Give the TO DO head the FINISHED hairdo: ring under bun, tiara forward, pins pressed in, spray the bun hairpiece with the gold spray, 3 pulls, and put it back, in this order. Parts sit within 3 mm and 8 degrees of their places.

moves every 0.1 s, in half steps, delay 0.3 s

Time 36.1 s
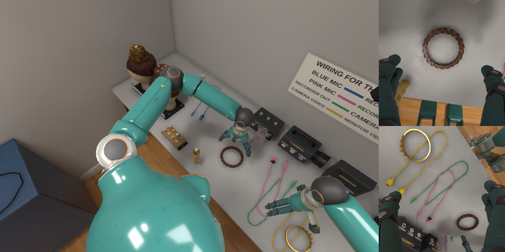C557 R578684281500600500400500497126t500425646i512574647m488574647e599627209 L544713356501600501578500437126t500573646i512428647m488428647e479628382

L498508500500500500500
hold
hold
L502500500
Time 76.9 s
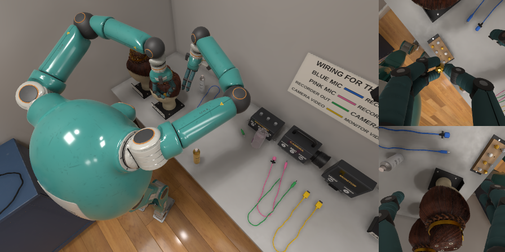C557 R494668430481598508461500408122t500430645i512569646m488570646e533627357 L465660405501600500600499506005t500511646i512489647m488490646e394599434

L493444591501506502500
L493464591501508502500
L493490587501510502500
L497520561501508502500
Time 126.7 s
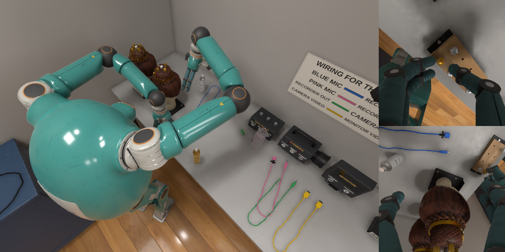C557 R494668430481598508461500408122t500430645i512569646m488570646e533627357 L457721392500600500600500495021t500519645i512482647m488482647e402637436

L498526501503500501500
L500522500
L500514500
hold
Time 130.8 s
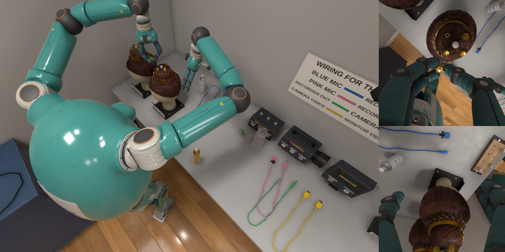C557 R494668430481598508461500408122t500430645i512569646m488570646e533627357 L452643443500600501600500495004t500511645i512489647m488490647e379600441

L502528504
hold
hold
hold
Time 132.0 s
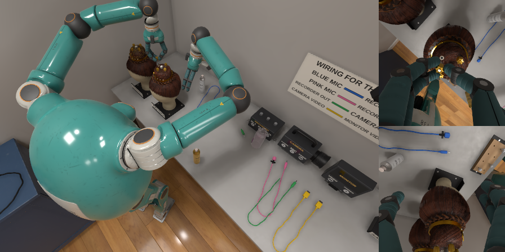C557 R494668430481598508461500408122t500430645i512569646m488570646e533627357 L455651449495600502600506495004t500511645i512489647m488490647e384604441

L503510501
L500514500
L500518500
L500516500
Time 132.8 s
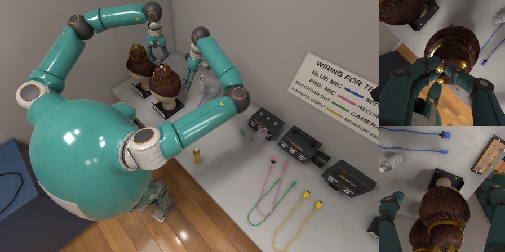C557 R494668430481598508461500408122t500430645i512569646m488570646e533627357 L455656449491599504599509495004t500511645i512490647m488490647e386606440

L500506500t500492497i500506498m500507497
L500510500t500491497i500507498
L500512500t500493497i500505498
L500510500t500494498m500505498
Lt500495498
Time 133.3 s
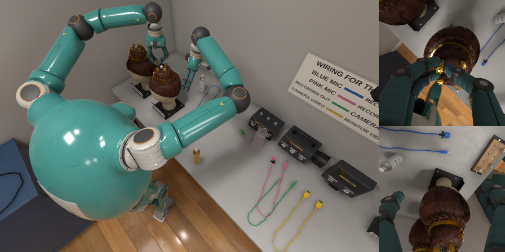C557 R494668430481598508461500408122t500430645i512569646m488570646e533627357 L455657449491599504599509495003t500510645i512490647m488491646e386606441

Li500504499
Lt500494498
Lt500495498m500504498
L500500500t500498499i500501499m500501499
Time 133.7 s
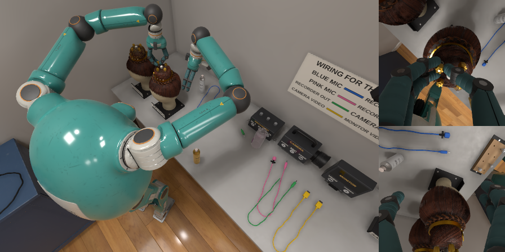C557 R494668430481598508461500408122t500430645i512569646m488570646e533627357 L455658449491599504599510495003t500511645i512490647m488491646e386607441

Lt500501500i500499500m500499500
Lt500502500i500498500m500498500
Lt500504500i500497500m500497500
Lt500504500i500495500m500496500
Lt500506500i500492500m500492500
Lm500494500
Li500497500
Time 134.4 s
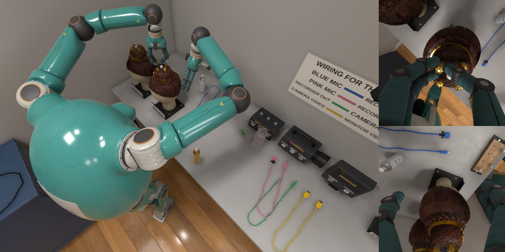C557 R494668430481598508461500408122t500430645i512569646m488570646e533627357 L455658449491599504599510495009t500514645i512488647m488488646e386607441

hold
Lt500501500
hold
L500494500
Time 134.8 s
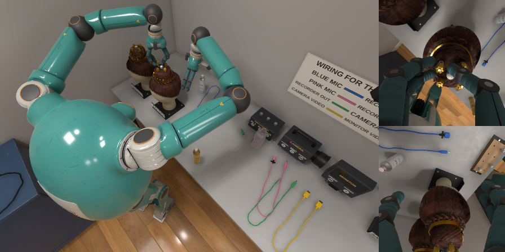C557 R494668430481598508461500408122t500430645i512569646m488570646e533627357 L455658449491599504599509495020t500519646i512482647m488482646e386607441

L498476501496500491500
L498460501493500484500
L496470502494500487500
hold
hold
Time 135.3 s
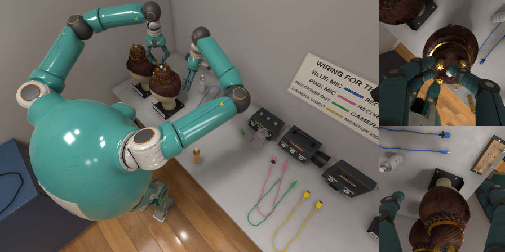C557 R494668430481598508461500408122t500430645i512569646m488570646e533627357 L455653449497600501600503495021t500519646i512482647m488482646e383605442

hold
L489500500499500498500
L477500502
L470504502
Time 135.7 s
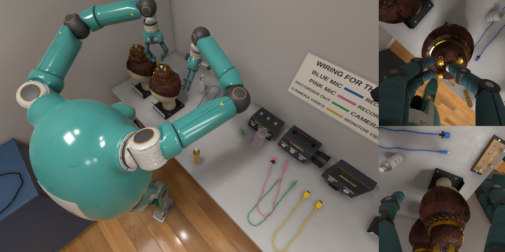C557 R494668430481598508461500408122t500430645i512569646m488570646e533627357 L455652449499600500600501495021t500519646i512482647m488482646e382605442

L474506501
L485508500
L496512500
L501516502
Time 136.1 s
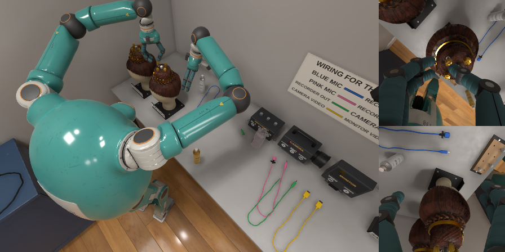C557 R494668430481598508461500408122t500430645i512569646m488570646e533627357 L449653449500600500600500495021t500519646i512482647m488482646e376606444

L499522503500500500500
L499526503
L499526503
hold
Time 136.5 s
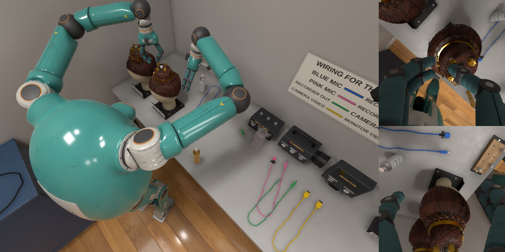C557 R494668430481598508461500408122t500430645i512569646m488570646e533627357 L449655449500600500600500495019t500518645i512482647m488482646e375607444

L498516501t500502501
Lt500503502e500498500
hold
L496514502t500504503
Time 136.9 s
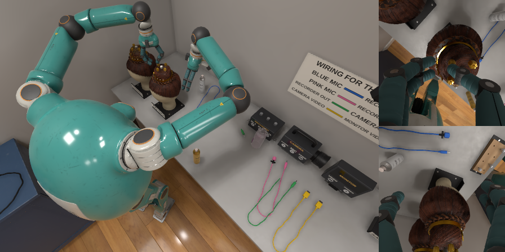C557 R494668430481598508461500408122t500430645i512569646m488570646e533627357 L449657450501600500600499495018t500517644i512482647m488482646e374608445

L496510502t500505503
L496494502
R503498501 L498476496t500505502
R510496493499508498500 L506462473501496502500
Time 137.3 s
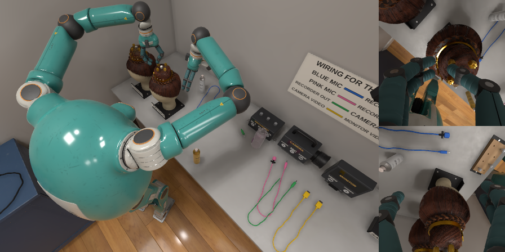C557 R494669430481598508461500408122t500430645i512569646m488570646e533627357 L449656450502600500600498495019t500517645i512482647m488482646e374607444

R521496484498516496500 L512460444500492500500t500499499
R534500474498524495500 L516476423500492500500t500498499
R543500469497530493500 L518494417501492502500
R546500470494534492500 L517504431501494502500
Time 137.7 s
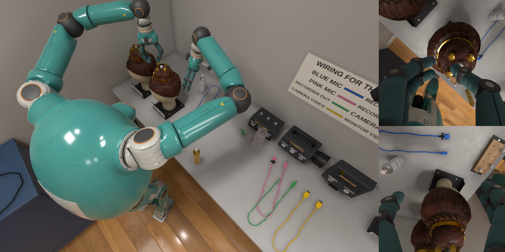C557 R496668428483598509455500411122t500430645i512569646m488570646e534626355 L450650444501600500600499497023t500522647i512482647m488482646e376603443

R548500470494534492500 L511504451498496501500
R547500468492534493500 L505502476
R547498468493534494500 L501502493
R548498470493534494500e508484470
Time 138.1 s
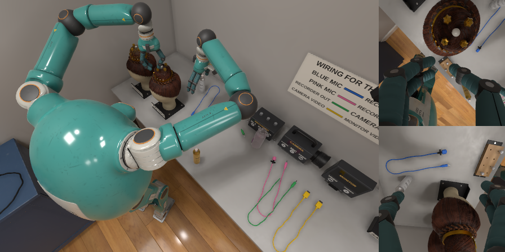C557 R506668422490599509436500424122t500430645i512569646m488570646e537625348 L453649429500600500600500502021t500520646i512482647m488482646e380601441

R548498470493534494500
R546498470491534495500 L500500500
R543502469491532495500
R536500477494524496500
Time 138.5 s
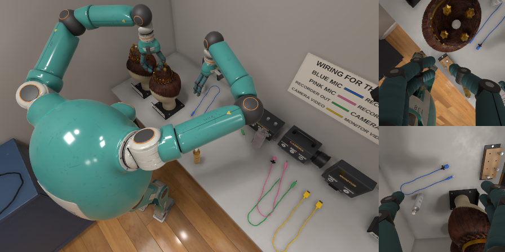C557 R517667415496600505418500442122t500430645i512569646m488570646e539622341 L453649428500600500600500502021t500520646i512482647m488482646e380600441

R526498484495518498500
R514500492
R504500498499502498500
hold
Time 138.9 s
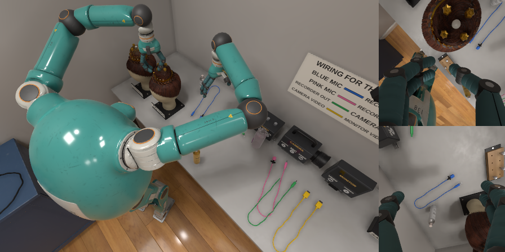C557 R525667410499600501409500459122t500430645i512569646m488570646e541621337 L453650428500600500600500502021t500520646i512482647m488482646e380601441

hold
hold
hold
hold
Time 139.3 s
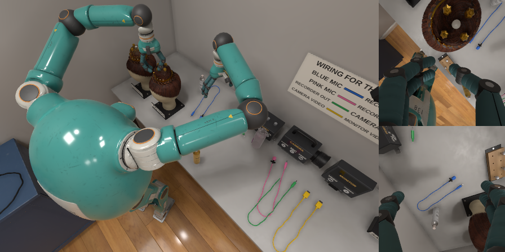C557 R525667410500600500408500460122t500430645i512569646m488570646e541621337 L453650428500600500600500502021t500520646i512482647m488482646e380601441

R498500501
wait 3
B499497500
B496491501
B492483502
B489476502
B489473502
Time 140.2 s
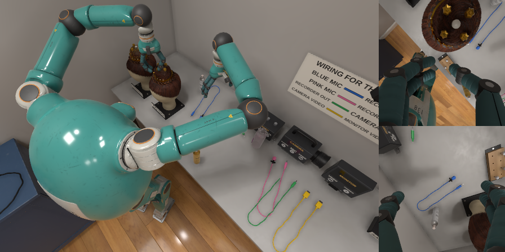C557 R525667409500600500408500460122t500430645i512569646m488570646e542621336 L454650428500600500600500502021t500520646i512482647m488482646e381601439

B490476502
B493483502
B496492501
hold
